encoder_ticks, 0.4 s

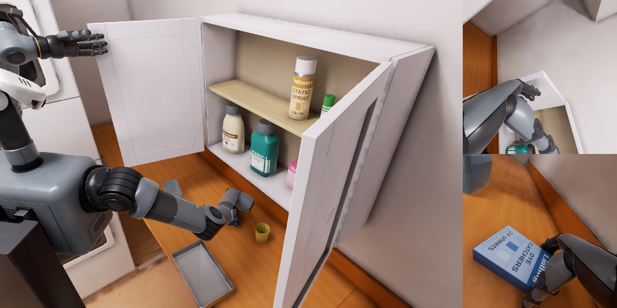R joints 13 48 -25 61 79 -32 -28, 545 -478 865, -1 8 -100, 99 17 0, 87, tips 17 -7 124, 28 97 125, 6 95 125, -13 40 63. L joints 83 45 -7 115 -118 84 -33, 423 -33 1732, 28 -95 15, -91 -21 36, 96, tips 17 13 122, 29 -106 123, 6 -107 125, -18 -107 121. Torso joints 877. Camera -439 -582 1910, 82 11 -56, 13 -99 0
2197,2599,1767,2744,2945,1678,1735,87,17,-7,124,28,97,125,6,95,125,-13,40,63,2994,2560,1967,3356,708,2999,1677,96,17,13,122,29,-106,123,6,-107,125,-18,-107,121,877

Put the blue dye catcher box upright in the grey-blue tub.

2142,2648,1774,2873,2879,1676,1855,69,17,6,126,28,91,126,6,87,124,-13,41,63,2994,2561,1968,3358,709,3001,1678,96,17,13,122,29,-106,123,6,-107,125,-18,-107,121,877
